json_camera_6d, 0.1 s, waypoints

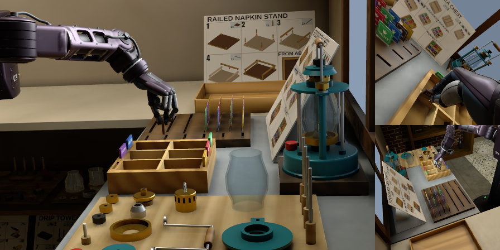R -57 -13 1456, 6 98 21, 99 -3 -12, 1, tips 12 31 105, 20 43 106, 6 47 105, -9 34 49, -18 34 44. Base. Camera 1263, -6 -97 -24
{"arm": {"position": [-0.057, -0.013, 1.456], "rotation": [0.112, -0.212, 0.971, 0.992, -0.034, -0.122], "gripper": 0.001, "thumb": [0.012, 0.031, 0.105], "index": [0.020, 0.043, 0.106], "middle": [0.006, 0.047, 0.105], "ring": [-0.009, 0.034, 0.049], "little": [-0.018, 0.034, 0.044]}, "base": [0.000, 0.000, 0.000]}

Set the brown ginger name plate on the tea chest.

{"arm": {"position": [-0.100, -0.008, 1.389], "rotation": [0.101, -0.257, 0.961, 0.993, -0.026, -0.112], "gripper": 0.000, "thumb": [0.015, 0.042, 0.102], "index": [0.019, 0.042, 0.104], "middle": [0.005, 0.044, 0.104], "ring": [-0.009, 0.035, 0.048], "little": [-0.018, 0.035, 0.044]}, "base": [0.000, 0.000, 0.000]}
